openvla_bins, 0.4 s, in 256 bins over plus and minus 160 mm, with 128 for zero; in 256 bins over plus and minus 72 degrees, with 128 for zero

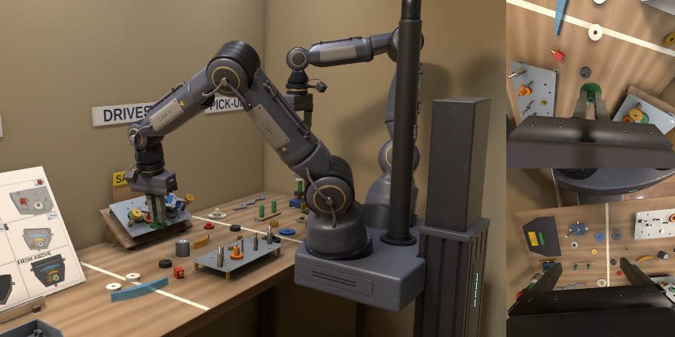R 131 -103 1638, 0 98 20, -60 16 -78, 110. L -241 123 1379, 7 94 35, -89 -10 44, 13. Camera 524, 0 -98 -20

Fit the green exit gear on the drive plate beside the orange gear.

128 128 128 128 128 128 255 193 132 109 128 155 134 0
